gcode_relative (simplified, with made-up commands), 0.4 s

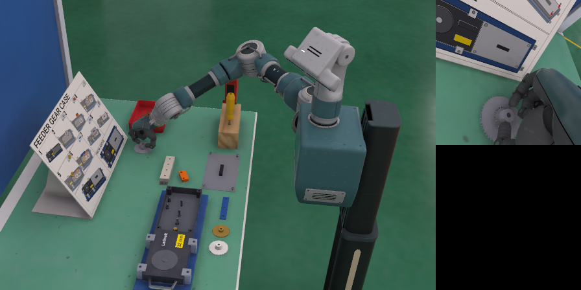R 618 -339 10, 0 0 -100, 91 -42 0, 13, tips 18 27 107, 17 67 108, 6 43 74, -10 40 66, -21 39 60. Base. Camera 220 1228 1236, 7 -79 -60, -99 -11 3

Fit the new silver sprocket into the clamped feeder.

G91 G1 X-0.6 Y-0.3 Z-2.2 A0.0 B0.0 C0.0 S10.2
M100 (thumb) -1.0 3.2 0.0
M100 (index) 0.0 -3.0 0.1
